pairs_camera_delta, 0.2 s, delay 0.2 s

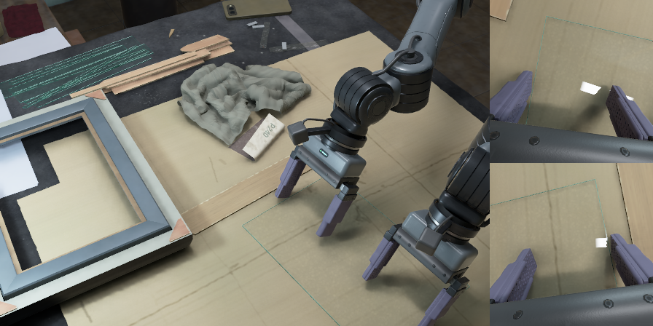R 96 75 1009, -39 84 39, -59 -55 60, 94. L 221 191 895, -41 81 41, -61 -58 54, 94. Base. Camera 795, 0 -70 -71

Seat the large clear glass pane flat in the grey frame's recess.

R: position x=+4 y=-2 z=-8 rotation rx=-1.1 ry=+0.1 rz=-1.4 | L: position x=-5 y=-9 z=+0 rotation rx=+1.6 ry=-0.4 rz=+1.1 | base forward=+0 left=+0 turn_left=+0.0
